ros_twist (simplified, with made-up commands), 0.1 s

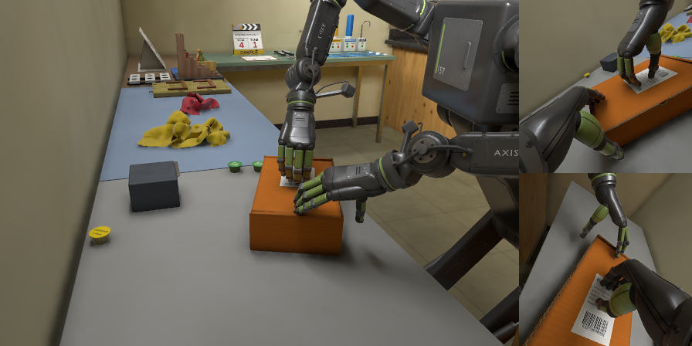R 448 107 99, -1 -4 -100, 19 98 -4, 25, tips 15 27 125, 21 67 126, 4 67 125, -13 67 121, -27 69 109. L 416 242 86, 16 -35 -92, -95 21 -24, 96, tips 15 12 123, 21 -106 124, 4 -107 125, -12 -107 122, -28 -105 102. Base. Camera 583 891 454, -4 -91 -41, -100 5 0

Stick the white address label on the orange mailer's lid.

right_twist: {linear: {x: 0.000, y: 0.000, z: 0.000}, angular: {x: 0.00, y: 0.00, z: 0.00}}
right_gripper: {position: 0.030}
right_thumb: {thumb_x: 0.000, thumb_y: 0.000, thumb_z: 0.000}
right_index: {index_x: 0.000, index_y: 0.000, index_z: 0.000}
right_middle: {middle_x: 0.000, middle_y: 0.000, middle_z: 0.000}
right_ring: {ring_x: 0.000, ring_y: 0.000, ring_z: 0.000}
right_little: {little_x: 0.000, little_y: 0.000, little_z: 0.000}
left_twist: {linear: {x: 0.000, y: 0.000, z: 0.000}, angular: {x: 0.00, y: 0.00, z: 0.00}}
left_gripper: {position: 0.096}
left_thumb: {thumb_x: 0.000, thumb_y: 0.000, thumb_z: 0.000}
left_index: {index_x: 0.000, index_y: 0.000, index_z: 0.000}
left_middle: {middle_x: 0.000, middle_y: 0.000, middle_z: 0.000}
left_ring: {ring_x: 0.000, ring_y: 0.000, ring_z: 0.000}
left_little: {little_x: 0.000, little_y: 0.000, little_z: 0.000}
cmd_vel: {linear: {x: 0.000, y: 0.000}, angular: {z: 0.00}}
